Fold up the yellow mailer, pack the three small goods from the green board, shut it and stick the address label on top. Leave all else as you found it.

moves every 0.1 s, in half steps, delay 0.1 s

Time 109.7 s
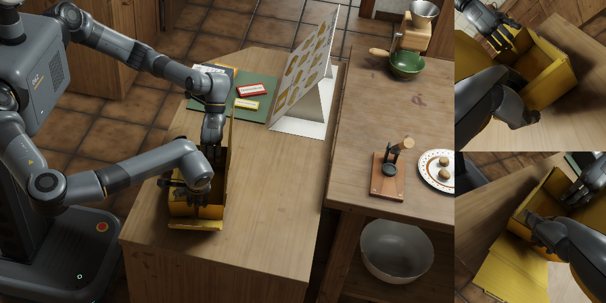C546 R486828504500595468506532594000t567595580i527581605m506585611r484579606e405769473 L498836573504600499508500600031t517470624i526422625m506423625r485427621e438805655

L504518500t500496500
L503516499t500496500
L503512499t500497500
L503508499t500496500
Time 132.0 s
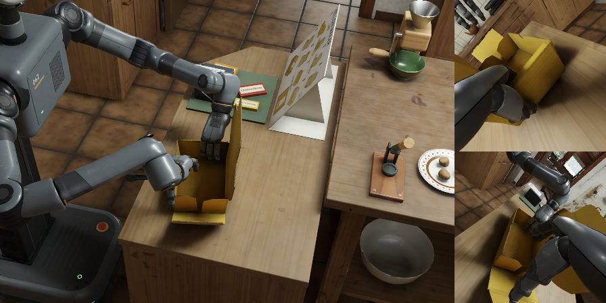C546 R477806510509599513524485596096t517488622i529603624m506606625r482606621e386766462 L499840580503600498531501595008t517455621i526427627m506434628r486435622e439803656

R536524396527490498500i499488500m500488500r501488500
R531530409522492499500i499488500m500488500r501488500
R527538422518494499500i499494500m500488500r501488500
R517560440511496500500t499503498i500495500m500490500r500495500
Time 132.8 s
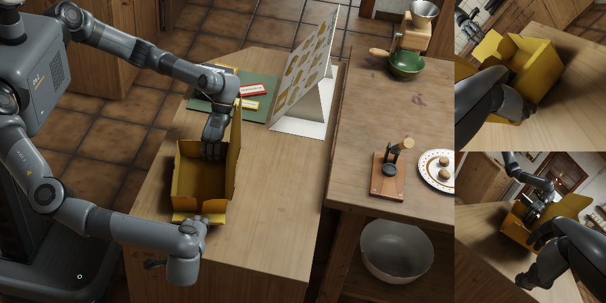C546 R487826480509592539515460591055t517509624i527580625m506581625r484582621e405777475 L499840580503600498531501595008t517455621i526427627m506434628r486435622e439803656

R502474557493496501500t500501500
R505474554493496501500t500505500i500499500m500498500
R504474552495496502500t500502500i500501500m500499500
R505478554496494500500
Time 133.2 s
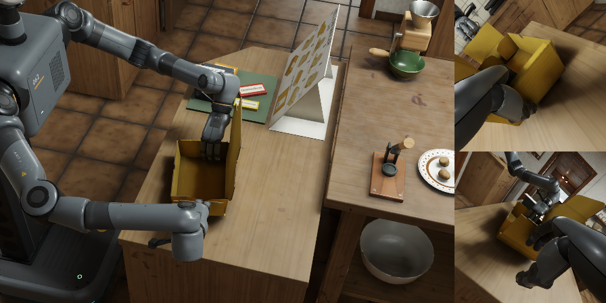C546 R487821492507594534512465593051t517512624i526579625m506580625r484580621e401776472 L499840580503600498531501595008t517455621i526427627m506434628r486435622e439803656

R504488556494494499500m500501500
R505492559494494499500
R505494559496494500500e509494504
R505500559496494500500
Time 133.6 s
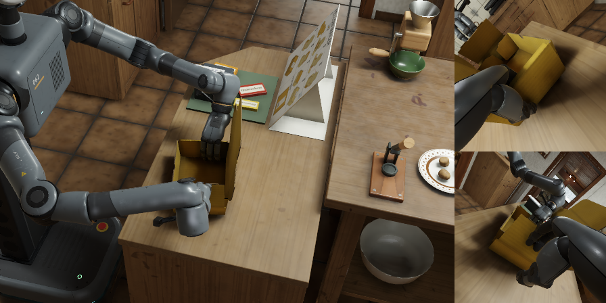C546 R488818504506595530508469595049t517514624i527580625m506579625r484580621e401776472 L499840580503600498531501595008t517455621i526427627m506434628r486435622e439803656

R503508558495496502500m500502500
R503512558494496499500
R504514556494494499500m500501500
R508514543493496501500i500503500m500499500
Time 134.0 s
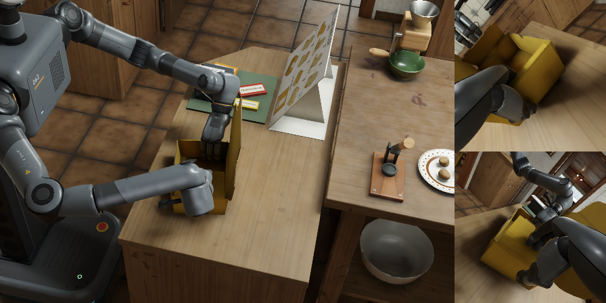C546 R489819515504596527506473596049t517514624i526578624m506580625r484580621e403776474 L499840580503600498531501595008t517455621i526427627m506434628r486435622e439803656

R509516524489498500500m500499500
R509524508487500499500i500504500
R510534507487502501500i500503501
R511540505487502501500
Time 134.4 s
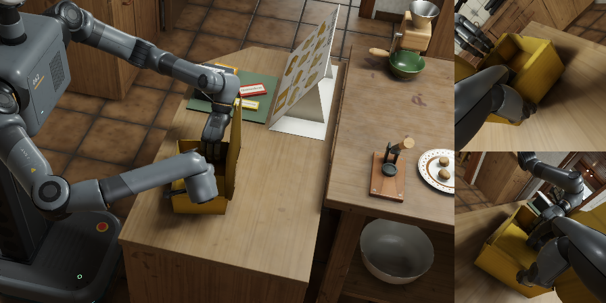C546 R491822522503598520503480598050t517514624i527580624m506580624r484580621e407777476 L499840580503600498531501595008t517455621i526427627m506434628r486435622e439803656

R511538500487500499500i500499500
R507528499492500499500
hold
hold
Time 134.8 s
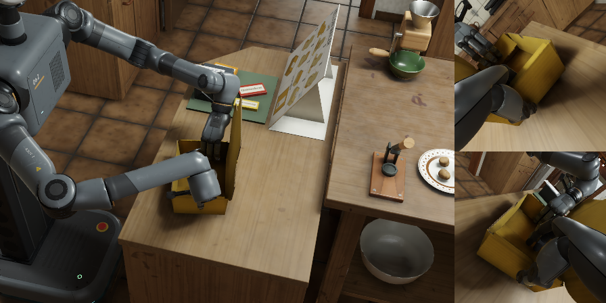C546 R492830523503599512503488599050t517514624i527580625m506580624r484580621e409778479 L499840580503600498531501595008t517455621i526427627m506434628r486435622e439803656

hold
hold
R504508500496500500500t500503500r500497500
R508514501491500501500t500505500r500495500
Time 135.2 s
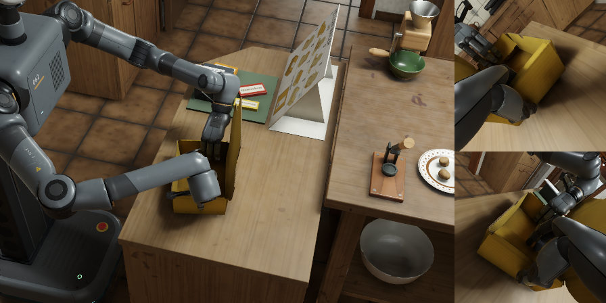C546 R492830522503599511504488599050t517514624i527580625m506580624r484580621e408778478 L499840580503600498531501595008t517455621i526427627m506434628r486435622e439803656

R510518498490500502500r500495500
R509518493491500501500t500504500r500495500
R510518491492500499500t500504500r500495500
R513516490494502499500t500504500r500501500e510492507
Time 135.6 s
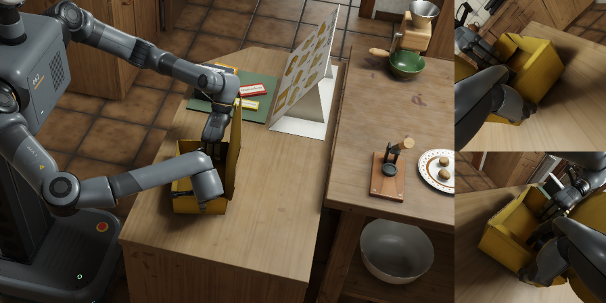C546 R494833522503600505503495600046t517518624i527581625m506580624r485575621e410778480 L499840580503600498531501595008t517455621i526427627m506434628r486435622e439803656

R513512490496502500500t500504500r500501500
R511510490496500500500t500503500
R508508492496500500500t500503500
R506508492494502499500t500503500r500499500
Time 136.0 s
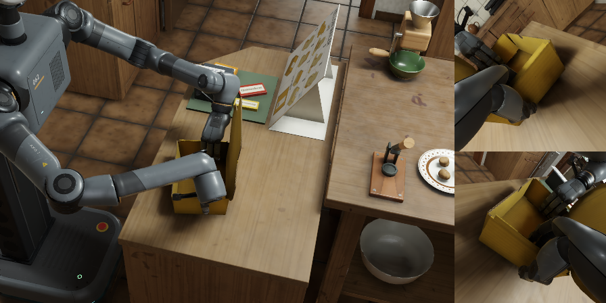C546 R496836520503600502503498600041t517523624i527581625m506580624r485576621e413777482 L499840580503600498531501595008t518454621i526427627m506434628r486435622e439803656

R506508492493502501500t500503500r500499500 Lt500499499
Rt500503500r500499500 Li500499500
R502508494497500501500t500503500r500499500
Rt500503500r500499500 Lt500498499
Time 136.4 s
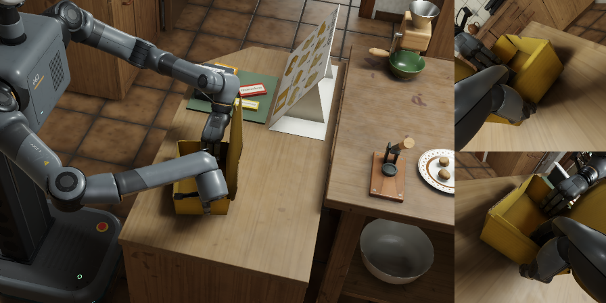C546 R497836519503600498504501600038t517526624i527581625m506581624r485577621e413777483 L499840580503600498531501595008t518454621i526426627m506433628r486435622e439803656

R502510496497502501500 Lt500497499i500499500
R502512496t500502500r500499500 Lt501496499
R502516496t500502500
R500520496t500503500r500499500
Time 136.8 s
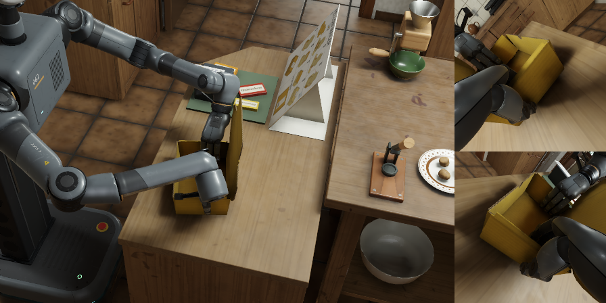C546 R497837519503600498504502600035t517529624i527581625m506581624r485578621e414777483 L499840580503600498531501595008t518454621i526425627m506433628r486435622e439803656

R500520496r500499500
R500520496t500502500r500499500
R500520496t500503500r500499500
R500516496r500499500
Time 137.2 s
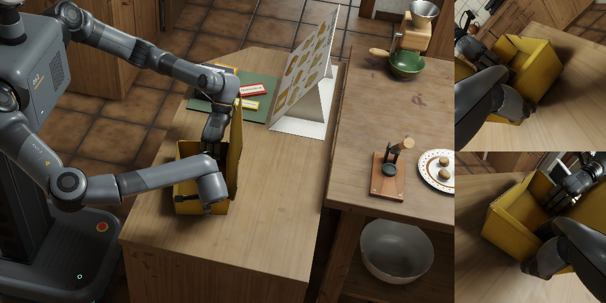C546 R497840519503600498504502600032t517532624i527581625m506581624r485579621e414778484 L499840580503600498531501595008t518453621i526425627m506433628r486435622e439803656

R500510496t500503500r500499500
Rt500504498i500496500m500498500
Rt502519493i499487499m500493499r500497500
R499508497t504532484i498479496m500488497r500494499
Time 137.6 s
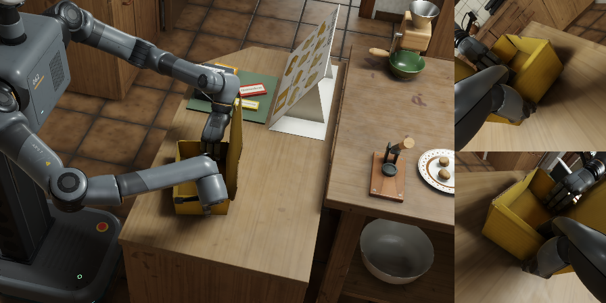C546 R497841519503600498504502600030t517535623i527580625m506581625r485579621e414778484 L499840580503600498531501595008t518453621i526425627m506433628r486435622e439803656

Rt505534482i498477495m500487497r500493499
Rt505534482m500488497r500493499
Lt500501500
Ri498480495m500491498r500494499
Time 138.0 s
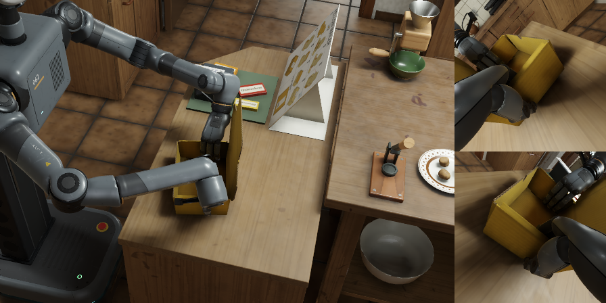C546 R497841518502600498505502600018t516540622i526574624m506575623r485574620e414779484 L499840580503600498531501595008t518453621i526425627m506433628r486435622e439803656

Rt506531483m500492498r500494499
Rt508530483i499492501m500491501r501491501 Lt500498499
Rm500492502r501493502 Lt500497498
R502506505m500492502 L502504501t501495498
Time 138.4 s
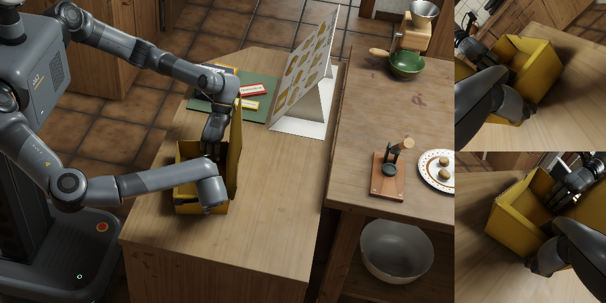C546 R497841518502600498505502600013t516542621i526571624m506571625r485571622e414779484 L499840580503600498531500595009t518455621i526425627m506435628r486435622e439803656

Rt507530483m500492502
Rm500491501
Ri500494500m500491500
R501510503 L501504498
hold
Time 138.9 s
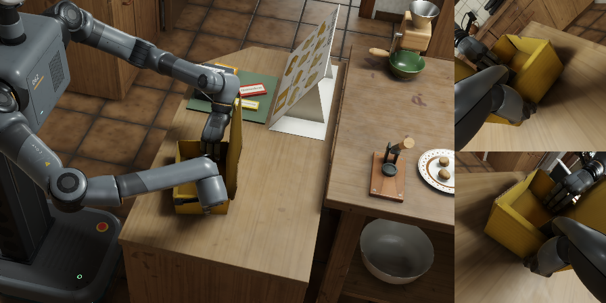C546 R497841518503600499504501600012t517541622i526569626m506569627r485569623e414779484 L499840580503600498531501595008t518454621i526425627m506434628r486435622e439803656

hold
Ri499494499
Ri499494500
Ri499493500
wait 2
Lt500499500
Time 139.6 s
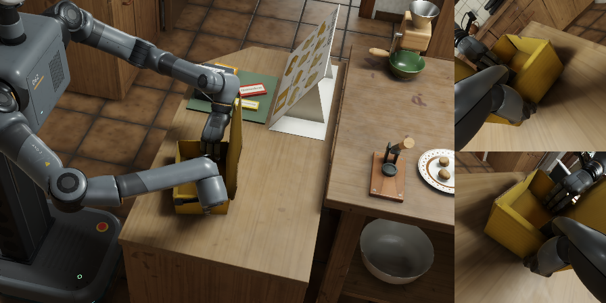C546 R497840518503600499504501600011t517541622i525568627m506569628r486569623e414778484 L499840580503600498531500595008t518454621i526425627m506434628r486435622e439803656

Rt504520491i500496499m500495499 Lt500499500
Lt500501500i500499500m500499500r500499500
Rt504520491i500496500 Lt500501500i500498500m500498500r500498500
Rm500496500 Lt500502500i500497500m500497500r500497500
Lt500503500i500497500m500496500r500497500
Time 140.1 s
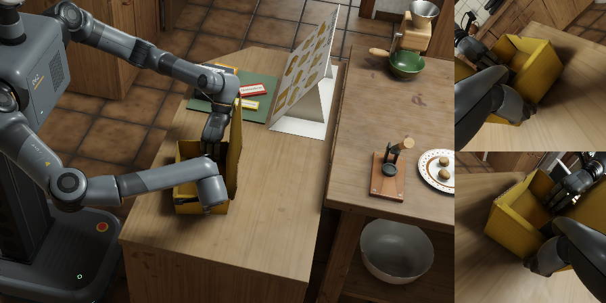C546 R497840518502600498504501600011t517541622i525568627m506569627r486568623e414778484 L499840580503600498531500595010t518456621i526424627m506434627r486433622e439803656

Lt500509501i500496499m500494499r500495500
Lt499518502i501495498m500491498r499491499
Lt499518502i500498497m500492497r499494499
Lt499513501i500501497m500495497r500498499
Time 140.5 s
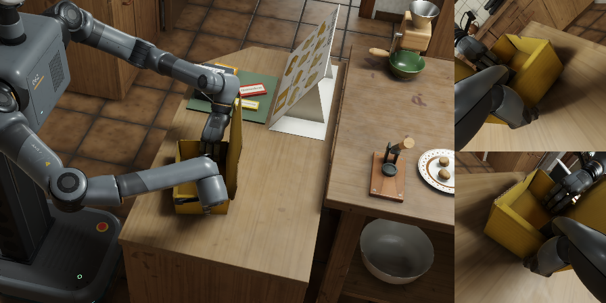C546 R497840518502600498504501600011t517540622i525568628m506568628r486568623e414778484 L499840580503600499531500595025t518465622i527420626m506427626r485428622e439803656

Lt500507501i500504498m500501499r500502500
Rt503516493i500498500m500498500 Lt500504500i500505499m500504500r500502500
Li500505500m500504501
Li499505500
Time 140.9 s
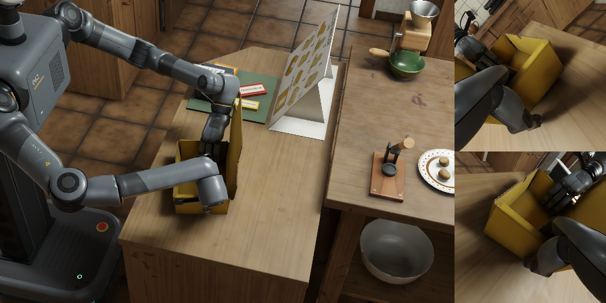C546 R497840518502600498504501600011t517541622i525568628m506569628r486568623e414778484 L499841580503600499531500595039t517478623i526421623m506425624r485426621e439803656

L504498502i500505500
L504494502
L502486501i500504500
L502464501
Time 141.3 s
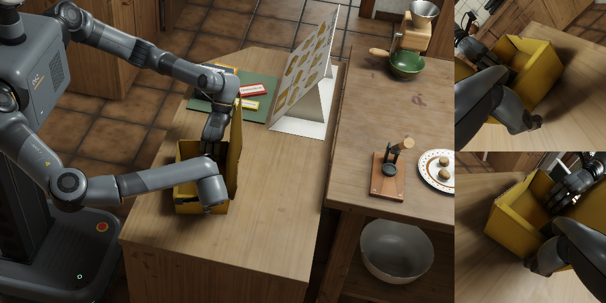C546 R497840518502600498504502600011t517541622i525568628m506569628r486568623e414778484 L499840580503600499531500595037t517479623i526424624m506427625r485427621e440802656

L502442501i500503501
L502426501
L500424500502498501500
L491446490500488500500i500502500
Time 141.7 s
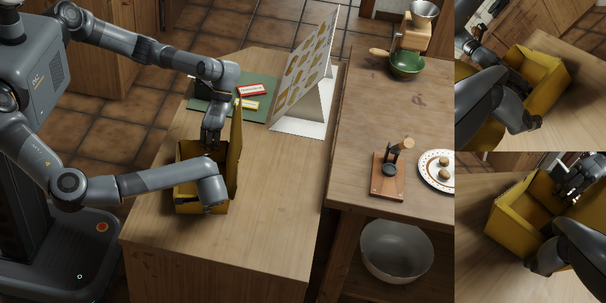C546 R497840518502600498504502600011t517541622i525568628m506569628r486568623e414778484 L499826580504600499531500595037t517479623i526425625m506427625r485427621e442799657

L483470478501478498500
L481482472501474498500i500499500
L481482472501474498500
L480482472499474497500
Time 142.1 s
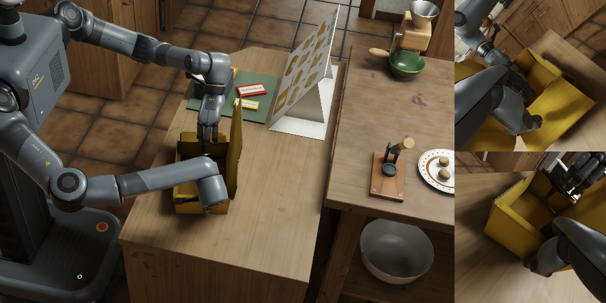C546 R497840518502600498504502600011t517541622i525568628m506569628r486568623e414778484 L495819575505600500515499599036t517479623i526426625m506427625r485427621e442799658

L475484467499476497500i500501500
L460494446502484496500
L443504425502492494500
L437508414503498493500
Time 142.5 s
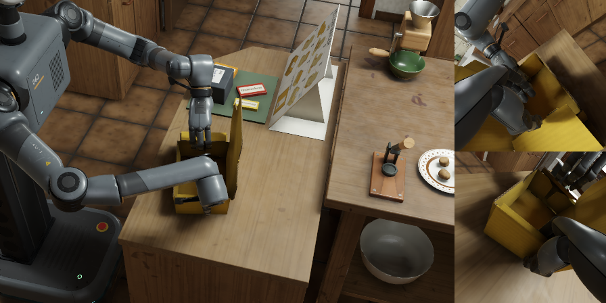C546 R497840518502600498504502600011t517541622i525568628m506569628r486568623e414778484 L488816565508600502500498600036t517479623i526427625m506427625r485427621e440801657

L443510421503498493500
L468506453
L490504487498500499500
L502502501
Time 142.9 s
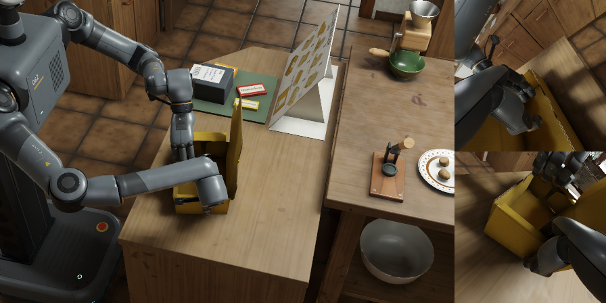C546 R497840518502600498504501600011t517541622i525568628m506569628r486568623e414778484 L478817552512599504498496600036t517479623i526427625m506427625r485427621e441803649

hold
hold
hold
L504504500
L506504501
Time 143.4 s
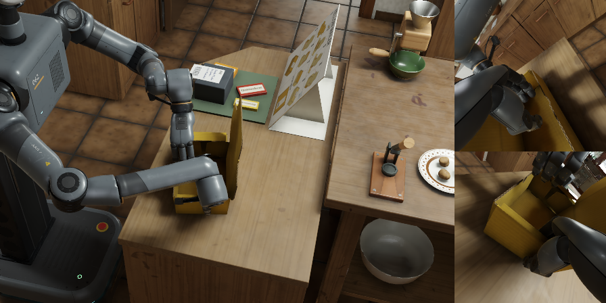C546 R497840518502600498504502600011t517541622i525568628m506569628r486568623e414778484 L478817552512599503499497600036t517479623i526427625m506427625r485427621e441803649

hold
hold
hold
Lt506498501i500495500m500499500
Lt531483498i502481500m500486503r499494501
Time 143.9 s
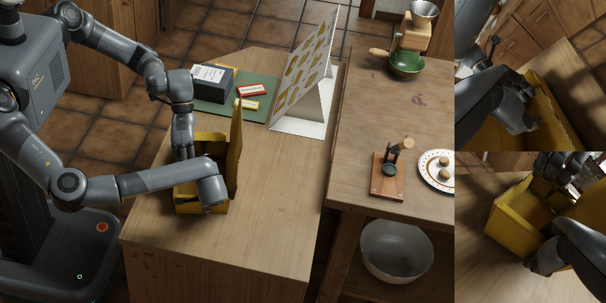C546 R497840518502600498504502600011t517541622i525568628m506569628r486568623e414778484 L478818552512599503499497600036t517479623i526427625m506427625r485427621e441803649

Lt549462485i505452489m500461501r498482501
Lt545444467i506443478m500440490r495450492
Lt516439457i505459478m500444480r494439477
Lt488452465i502481485m500463478r495455476
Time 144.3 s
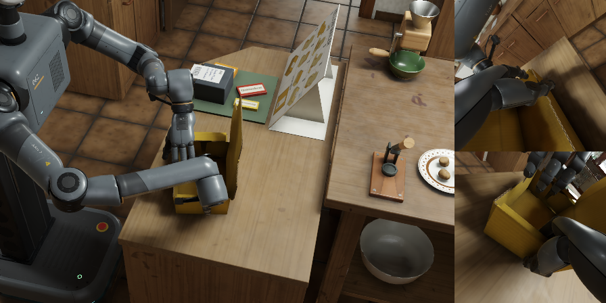C546 R497840518502600498504502600011t517541622i525568628m506569628r486568623e414778484 L478818552512599503499497600044t574434601i532372611m506375623r482389620e441803649

Lt488477483i501492491m500483485r498484488
Lt495494496i500499498r500498498
Lt500499500i498517509m500509506r501506505
Lt502502502i496541512m500534515r502522512
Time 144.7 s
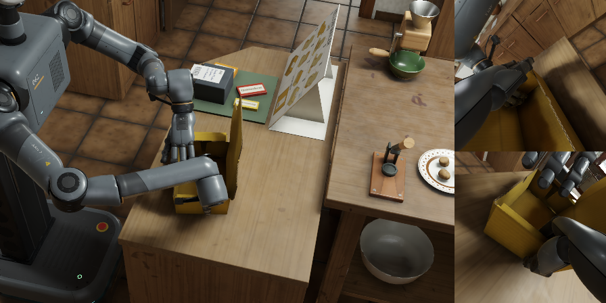C546 R497840518502600498504502600011t517541622i525568628m506569628r486568623e414778484 L478818552512599503499497600028t564401576i533362601m506350604r479361602e441803649

Lt501503503i495548503m500554510r504544510
Li497537494m500549498r504547501
Lt501502501m500529493r503534493
Lt502502501
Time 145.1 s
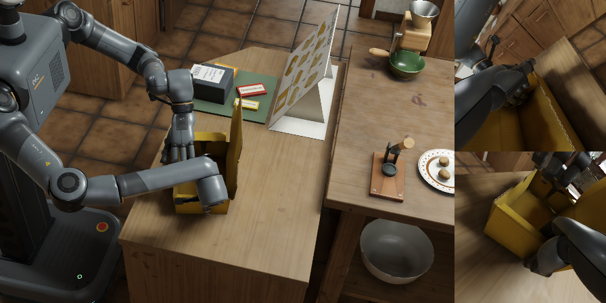C546 R497840518502600498504502600011t517541622i525568628m506569628r486568623e414778484 L478818552512599503499497600000t564403579i528416606m506409614r483410611e441803649

Lt502502500m500504498r501506496
hold
Rt502512495 L505510474
L511522433r500501500
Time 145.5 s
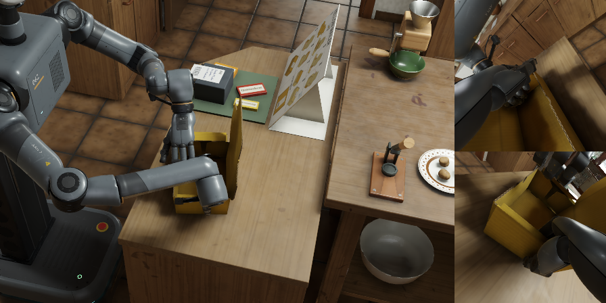C546 R497840518502600498504502600011t517541622i525568628m506569628r486568623e414778484 L479818552512599503499497600000t566405579i527419605m506415611r484421606e441803649

Rr500497500 L513526414
Rr500496500 L513524419
Ri500499500m500499500r500495500 L508516445
L505508478
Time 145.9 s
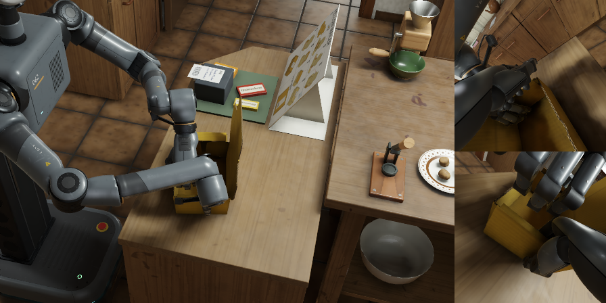C546 R497840518502600498504502600011t517540622i525567628m506568628r486567623e414778484 L481823535512599504499496600000t567405579i527419605m506415611r484421606e443802636

hold
hold
hold
L503510503500502500500
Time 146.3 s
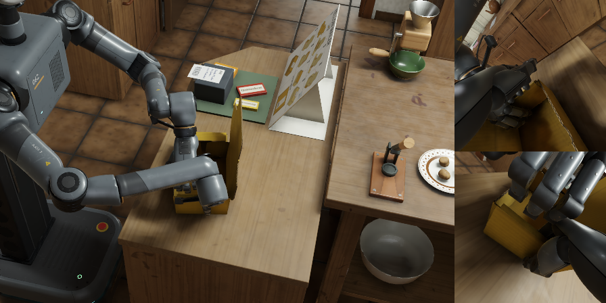C546 R497840518502600498504502600011t517540622i525567628m506568628r486566624e414778484 L481823534512599503499497600000t567405579i527419605m506415611r484421606e444801634

L503518508
L504522506
L504520502
L502520501
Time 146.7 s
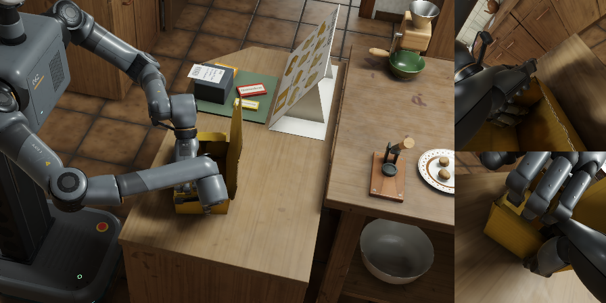C546 R497840518502600498504502600011t517540622i525567628m506568628r486566624e414778484 L481827535512599503500497600000t567405579i527419605m506415611r484421606e443802635

L501518503
L502522505
L502526505m500500501
Lm500501502
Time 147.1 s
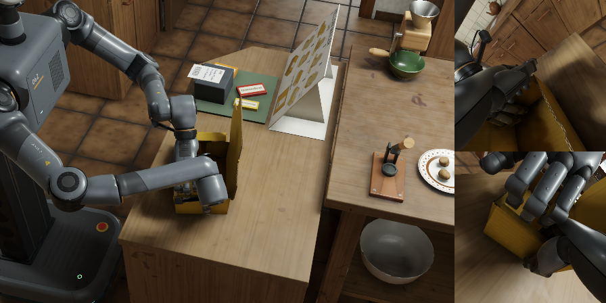C546 R497840518503600498504502600011t517540622i525567628m506568628r486565624e414778484 L481828535513599501500499600000t567405579i527419605m506414609r484421606e442803636

hold
hold
R501514503 L503528503m500502502
R501516503 L502534505m500503502
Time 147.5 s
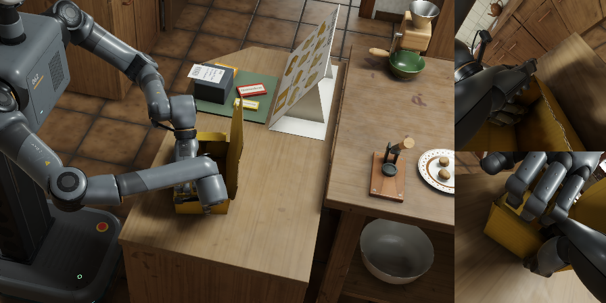C546 R497840518502600498504502600011t517540622i525567628m506568628r486564623e414778484 L481828536514599499500501600000t567405579i527419605m506414610r484421606e441804637

R501518503 L502538505m500503503
R502520501 L502540505
R502522501r500497500 L502544505
R502524501r500496500 L502546505m500504503
